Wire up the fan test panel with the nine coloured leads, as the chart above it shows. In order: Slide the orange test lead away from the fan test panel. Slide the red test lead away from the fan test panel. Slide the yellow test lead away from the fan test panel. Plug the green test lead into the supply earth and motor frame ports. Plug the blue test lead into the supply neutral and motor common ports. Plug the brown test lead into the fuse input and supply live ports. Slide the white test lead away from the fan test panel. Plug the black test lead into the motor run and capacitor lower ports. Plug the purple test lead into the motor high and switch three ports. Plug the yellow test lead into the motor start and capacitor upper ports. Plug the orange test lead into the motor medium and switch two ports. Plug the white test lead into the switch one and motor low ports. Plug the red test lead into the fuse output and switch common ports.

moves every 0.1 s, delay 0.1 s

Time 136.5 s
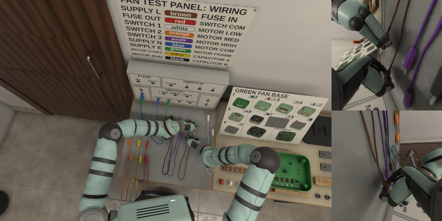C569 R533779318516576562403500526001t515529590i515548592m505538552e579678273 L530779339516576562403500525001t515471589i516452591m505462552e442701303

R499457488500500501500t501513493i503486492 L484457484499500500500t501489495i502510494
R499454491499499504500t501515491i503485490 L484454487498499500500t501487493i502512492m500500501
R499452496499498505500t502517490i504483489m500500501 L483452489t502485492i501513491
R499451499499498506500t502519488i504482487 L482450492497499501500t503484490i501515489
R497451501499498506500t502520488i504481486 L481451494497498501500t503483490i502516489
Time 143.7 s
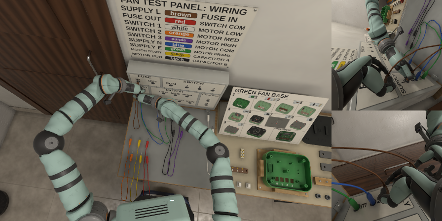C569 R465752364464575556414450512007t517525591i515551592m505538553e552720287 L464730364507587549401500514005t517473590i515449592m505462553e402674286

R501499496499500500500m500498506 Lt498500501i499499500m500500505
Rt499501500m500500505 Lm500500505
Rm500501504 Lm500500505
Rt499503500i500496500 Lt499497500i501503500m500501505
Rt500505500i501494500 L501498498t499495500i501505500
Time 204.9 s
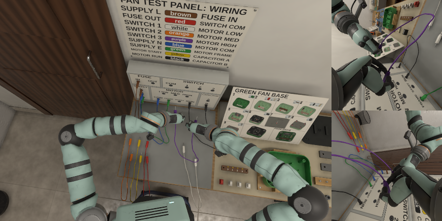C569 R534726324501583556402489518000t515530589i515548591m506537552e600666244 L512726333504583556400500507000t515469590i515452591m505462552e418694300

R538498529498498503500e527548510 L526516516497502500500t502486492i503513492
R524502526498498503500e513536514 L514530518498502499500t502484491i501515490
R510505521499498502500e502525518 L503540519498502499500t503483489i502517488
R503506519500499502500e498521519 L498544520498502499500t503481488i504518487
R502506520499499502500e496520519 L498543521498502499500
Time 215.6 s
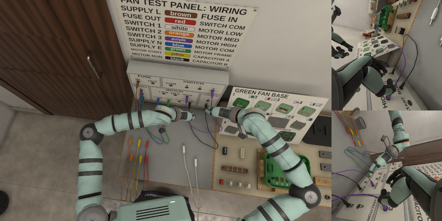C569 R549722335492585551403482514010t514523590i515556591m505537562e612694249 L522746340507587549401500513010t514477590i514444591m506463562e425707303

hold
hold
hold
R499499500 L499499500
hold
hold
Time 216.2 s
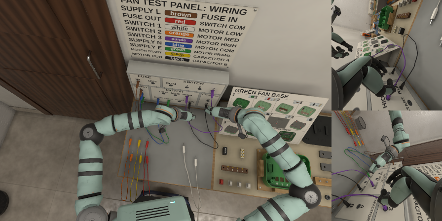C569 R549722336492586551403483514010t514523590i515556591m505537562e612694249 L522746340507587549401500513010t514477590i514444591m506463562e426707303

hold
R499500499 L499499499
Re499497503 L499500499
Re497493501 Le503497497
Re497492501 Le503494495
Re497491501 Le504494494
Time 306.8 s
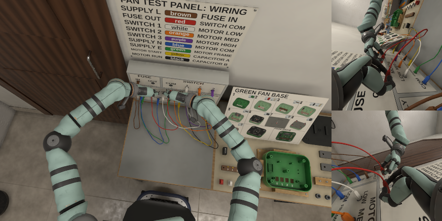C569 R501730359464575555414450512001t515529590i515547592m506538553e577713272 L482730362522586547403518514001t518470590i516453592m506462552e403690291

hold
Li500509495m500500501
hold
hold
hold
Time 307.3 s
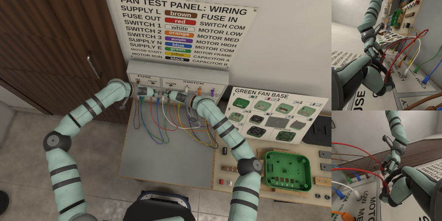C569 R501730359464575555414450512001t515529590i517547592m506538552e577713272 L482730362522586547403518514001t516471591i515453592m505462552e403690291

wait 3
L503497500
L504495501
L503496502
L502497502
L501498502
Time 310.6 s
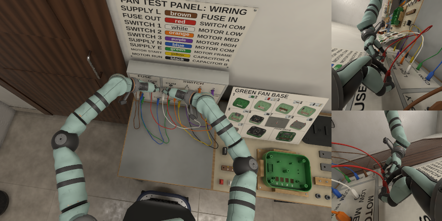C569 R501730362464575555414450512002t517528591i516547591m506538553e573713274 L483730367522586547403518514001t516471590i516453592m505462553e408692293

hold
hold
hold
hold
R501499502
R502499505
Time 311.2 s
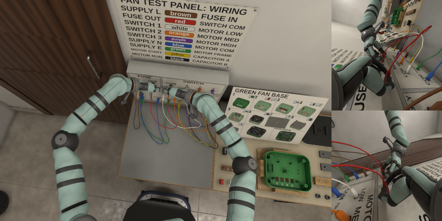C569 R501730363464575555414450512002t517528591i516547591m506538553e572713274 L483730367522586547403518514001t516471590i516453592m505462553e408692293

R502500506t500511495i501490495
R502500506t500513493i502489493
Rt500515492i502487492
Rt501516491i503485490
Rt501518490i504484489
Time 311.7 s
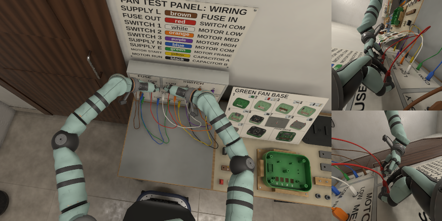C569 R502730364464575555414450512001t517529590i516547591m506538553e570713275 L483730367522586547403518514001t516471590i516453592m505462553e409692293

Rt501520488i504482487
hold
Rt501513493i503487492 L499499501t500487493i502513492
R500499499t500503499i500497499 L500499500t500497499i501504499
R500499497t500499500i500501500 L500499498t500501500i500499500
R500499497t500498500 L501499497t500502500
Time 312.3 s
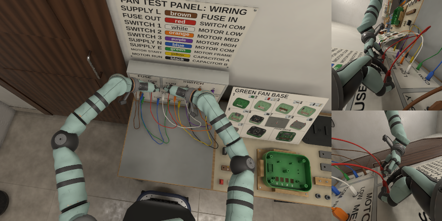C569 R502730364464575555414450512002t517528591i515547592m506538553e571713275 L483730367522586547403518514002t516471590i516453592m505462553e408692293

R500498495t500498500i500502500 L500499495i499498500
R500498488i500502500 L498499489t500502500i499497500
R500498482t500499500 L498498484
R499497482 L498497484
R500498485t499500500i499502500m500499504 L498498487t500499500i500498500m500501504
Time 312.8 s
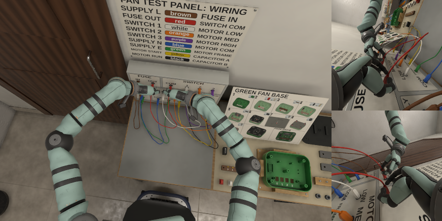C569 R501730359464575555414450512006t517526591i515550592m506538553e577713273 L482730362522585547403518514007t516474590i515449592m505462553e403690291

Rt498501500m500498506 L499499493t499499500m500502506
Rm500498506 Lm500502506
Ri500501500m500500505 Lm500501506
R500498498m500501504
hold
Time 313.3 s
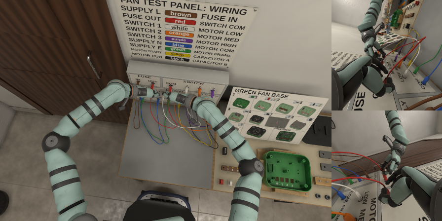C569 R501730357464575555414450512005t515526591i515552592m506536561e579714272 L482730360522586547403518514005t515474590i515447592m506464561e401690291

hold
hold
R500498499t500501500i500499500 Li500502499m500500501
R500499500t500505500i501495500 Lt500496500i500506500
L501499500
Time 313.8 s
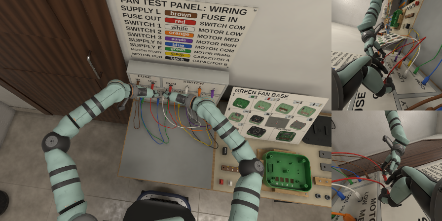C569 R501730357464575555414450512004t515528591i515551592m506537562e579714272 L482730360522586547403518514004t515473590i515449592m506464562e401690291

R500498500i501495500 Lt500496500i501505500
Rt499503500i500495500 L500498500t500497500i501506499
R501498499i500495500 L500498500t500497500i501505499
R501498500t500503500 Lt500497500i501505499
Rt500504500i500497499 L501499500t500496500i501505499
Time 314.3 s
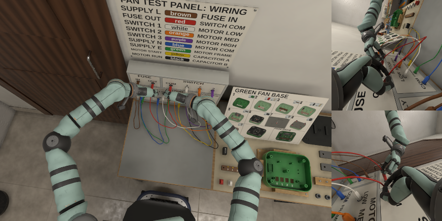C569 R502730358464575555414450512000t514533591i516544592m506537562e578714272 L482730361522586547403518514000t515469591i516456592m506464562e402690291

Rt500504500i501495498 Lt500496500
R501499501t500505499 L500499501t500496497i500504497
R501500503t501504497i501496497 L501499503t502488492i502512491m500500498
R501501506t502512492i503489492m500500498 L501500506t503481487i504517486m500500497e508499503
R501501508t503519487i504483486m500500497 L501501508t503479486i504518485e509501504
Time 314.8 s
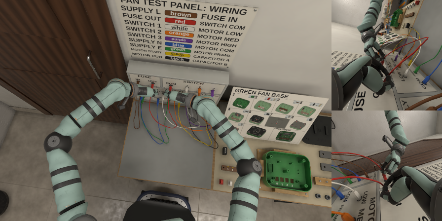C569 R502730358464575555414450512000t515534591i516544592m506537562e577714272 L482730362522586547403518514000t515468590i516457591m506464562e403691291

R502501510t503521485i504481484 L502501509m500500497
R502502512m500500497 L502502510t502482488i504516487m500500497
R502503513i504482485 L501502511
Rm500500497 Lm500500497
hold
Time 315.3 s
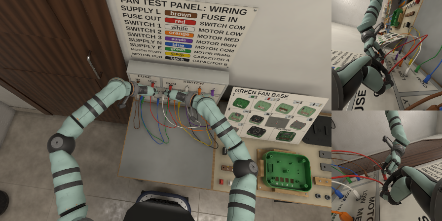C569 R501730359464575555414450512000t516534590i516543591m506537557e573715274 L482730363522585547403518514000t516466589i517459590m506464557e406692293

Rm500500497 L501503508m500500497
L501502507i504516488
Ri504482486m500500498 Lm500499498
R501501503t502517489i503485489m499500500
R500500496t500506496i501496496m500499504
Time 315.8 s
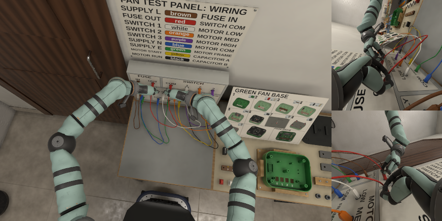C569 R502730360464575555414450512000t515534591i516543591m505537554e574715274 L482731364522585547403518514000t516466589i516459590m506463553e406692293

R499500495t499496499i499507500m500500505 Lm500499499
R499500497t499493500i498510500
R500499497t500491500i498510500m500500505
R501499498t500494501i499505501m500500502
R501500499t500498500m500500502
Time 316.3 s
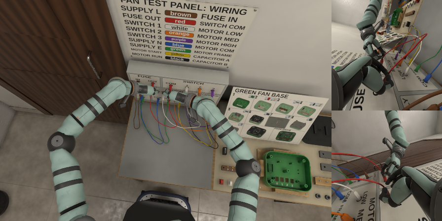C569 R501730358464575555414450512006t514526590i515553591m506536561e576714273 L482731364522585547403518514000t516466589i517459589m506462553e406692293

R501500499m500500501
R501499499
hold
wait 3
R501500502
R502501503
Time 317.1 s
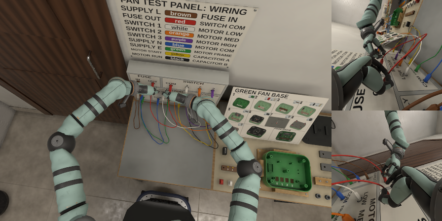C569 R501729357464575555414450512006t514526590i515553592m506536562e577714272 L482731364522585547403518514000t516466589i517459589m506462553e406692293

R502501503
hold
hold
R501500502i500498499
Rt501504500i501495500
R501500502i501495500
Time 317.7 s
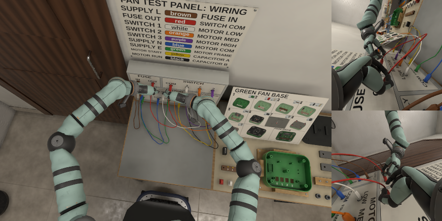C569 R502730358464575555414450512006t514526590i515552592m506536562e577715273 L482731364522585547403518514000t516466589i517459589m506462553e406692293

R501500503t500504500i500495500
Ri501495500
R501499502t500502500i501495500
R501499503t500503500i501495499
R501500503t500504500i500495499
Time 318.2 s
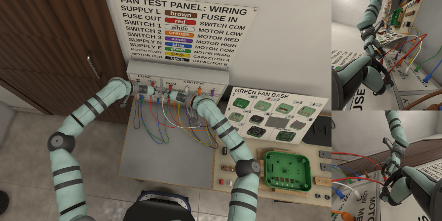C569 R502730359464575555414450512000t515531590i516544592m506536562e576715273 L482731364522585547403518514000t516466589i517459589m506462553e406692293

Rt500504500i500495499
R502500503t500504500
R502501505t501504498i501496497
R502502508t502512492i503489491m500500498
R502502510t503519487i504483485m500500497
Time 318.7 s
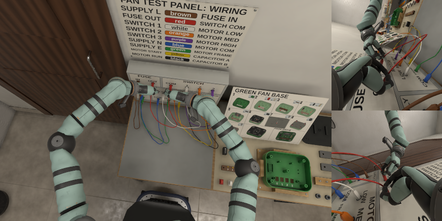C569 R502730359464575555414450512000t515532591i516543592m506536562e574715273 L482731364522585547403518514000t516466589i517459589m506462553e406692293

R502502510t503521485i504481484
R503502511t503521486m500500497
R504502512i504482485m500500497
hold
Rm500500497
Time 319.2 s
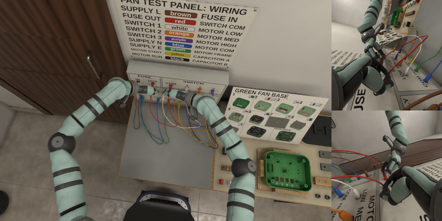C569 R501730361464575555414450512000t515533590i517542591m506537558e572715274 L482730364522585547403518514000t516466589i517459590m506462553e407692293

hold
Rm500500498
Rt503520487m500500498
R504501507t502517490i503486489m500500499e501496501 L500501504t502485491i503512491m500500501
R504500501t500505496i500498496m500500504e507496498 L498500500t500496498i501500498m500502503
R504500499t499494500i498511500m500501506e507498498 L497499498t499508501i499489501m500503506
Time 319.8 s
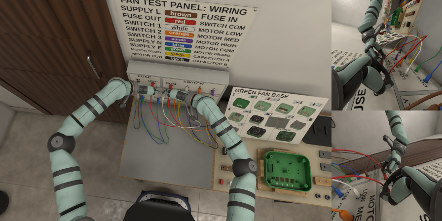C569 R502731361464575555414450512000t515532590i516542591m506537554e573715274 L482730363522585547403518514000t516466589i516459590m506462553e406692293

R504499499t499490501i498513501m500500507 L497499498t499511502i498486502m500500505
R504495497t500489502i498514502 L498496496t498513502i497486502m500500505
R504491494t500493501i498513503 L498491493t499508501m499499505
R504487487t500498500m499500502 L497487487t499503500i499498500
R505484479i500500501 L496483481t500499500i500501500m500500502
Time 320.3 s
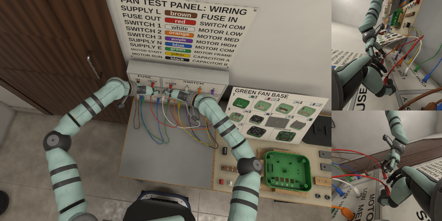C569 R504729359464575555414450512013t514522591i514559592m505536562e580713272 L481728361522586547403518514012t514478591i514443592m505464562e401688291

R506479470t500501500i500497500m500500501 L494478472t500499500
R507474461 L491475463
R509475455i500498499 L489476458e476477481
R513479453 L488480458
R510487466 L491487470
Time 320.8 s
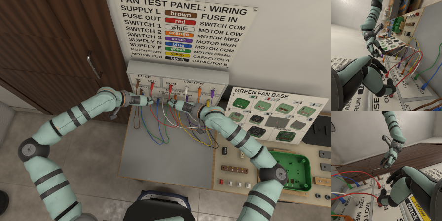C569 R509717338464575556414450512011t514523591i514556592m505536563e598701262 L475717342522585548403518514010t514477591i514444592m505464562e387677280

R504494486i500499500e508494494 L497495487
hold
hold
L500499500
hold
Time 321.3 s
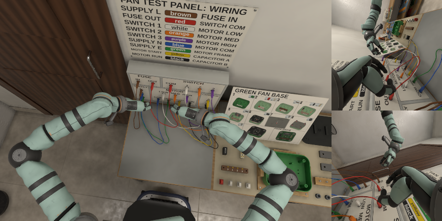C569 R510716335464575555414450512010t514523591i514555592m505536563e600699260 L474716339522586547403518514010t514477591i514444592m505464562e385676278

hold
R499497496
R499497496
R500497497
R500498498
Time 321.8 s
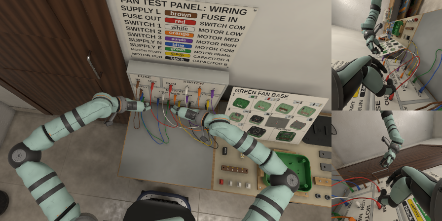C569 R509715334464575555414450512010t514523591i514555592m505536563e600698260 L474716339522586547403518514010t514477591i514444592m505464562e385676278

hold
L500498498
Rt500499500i500501500 Lt500501500i500499500
R505496486t499493501i499506500 L496496488t499507501i499493500
R514492468t499489500i499512500 L490491472t499512501i499488500
R518489460t498489501i498513500 L487489465t498512500i499488500
R516490462t499491500i499509500 L488491467t498509500i499492500e486491481
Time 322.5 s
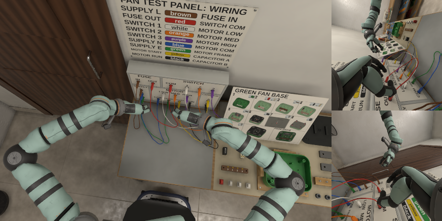C569 R513713325464575555414450512022t514516591i513563592m505536563e608694252 L471714332522585547403518514022t513485592i513436592m505464562e379674272

R512494472t499495500 L492493475t499504500
R507497483 L495496485t500502500
R503498492 L497499493
L499499498
hold
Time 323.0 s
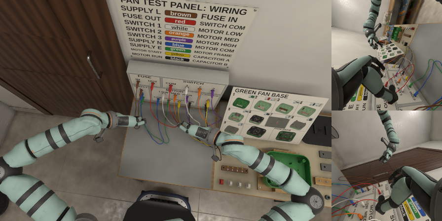C569 R518711315464575555414450512031t512509591i513570592m505536563e612692245 L468712322522585547403518514031t512491592i513430592m505464562e376671266

hold
hold
hold
hold
R500500500
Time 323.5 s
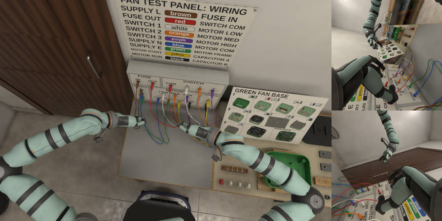C569 R518711315464575555414450512031t512509591i513570592m505536563e612692245 L468712322522586547403518514031t513491591i513430592m505464562e376671266

hold
hold
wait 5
R499499499
hold
hold
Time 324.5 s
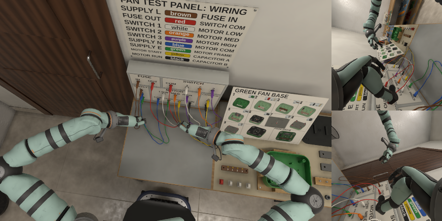C569 R518711315464575555414450512031t512509591i513570592m505536563e612692245 L468712322522586547403518514031t513491591i513430592m505464562e376671266

hold
hold
hold
hold
hold
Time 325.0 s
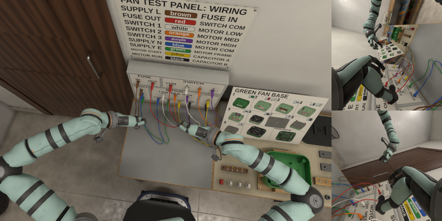C569 R518711315464575555414450512031t512509591i513570592m505536563e612692245 L468712322522586547403518514031t513491591i513430592m505464562e376671266

done
